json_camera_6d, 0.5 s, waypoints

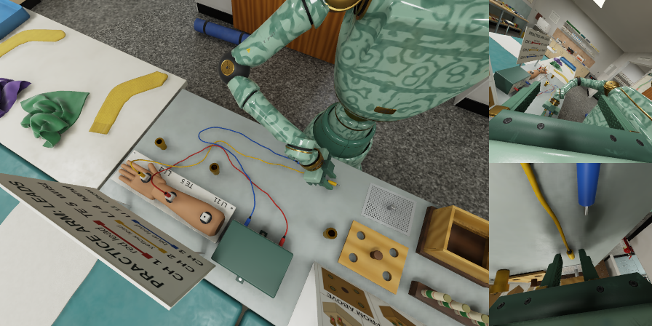R 289 61 743, 64 52 57, 39 -86 34, 32. L 466 67 304, -91 -33 24, 32 -94 -10, 110. Base. Camera 737, -3 -38 -93
{"right": {"position": [0.289, 0.061, 0.743], "rotation": [-0.661, -0.006, 0.750, 0.392, -0.855, 0.339], "gripper": 0.032}, "left": {"position": [0.466, 0.067, 0.304], "rotation": [-0.259, 0.012, -0.966, 0.318, -0.943, -0.097], "gripper": 0.110}, "base": [0.000, 0.000, 0.000]}

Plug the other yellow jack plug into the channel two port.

{"right": {"position": [0.290, 0.062, 0.743], "rotation": [-0.660, -0.008, 0.751, 0.395, -0.854, 0.338], "gripper": 0.000}, "left": {"position": [0.467, 0.068, 0.303], "rotation": [-0.259, 0.011, -0.966, 0.318, -0.943, -0.096], "gripper": 0.110}, "base": [0.000, 0.000, 0.000]}
